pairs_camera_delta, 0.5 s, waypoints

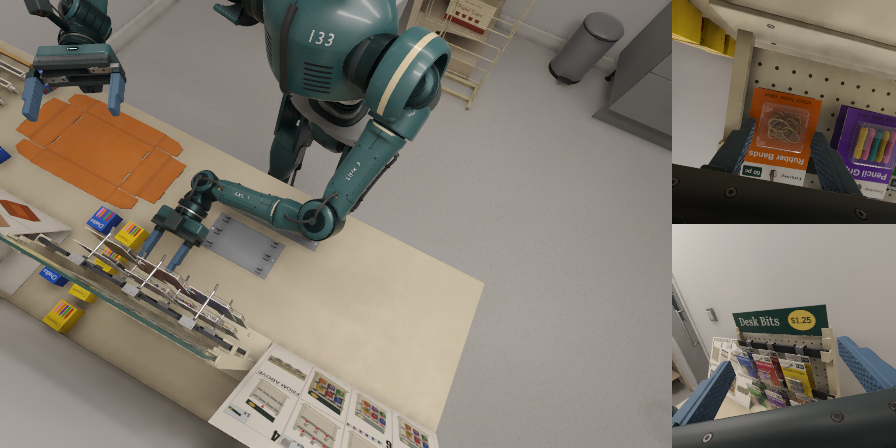R -420 -184 550, 17 90 -39, -98 12 -16, 110. L -400 86 765, -46 85 -27, 89 44 -12, 60. Base. Camera 878, 9 -40 -91

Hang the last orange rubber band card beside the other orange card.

R: position x=+0 y=+0 z=+0 | L: position x=+57 y=-71 z=-16 rotation rx=-0.8 ry=+3.6 rz=+8.3 grip=+24
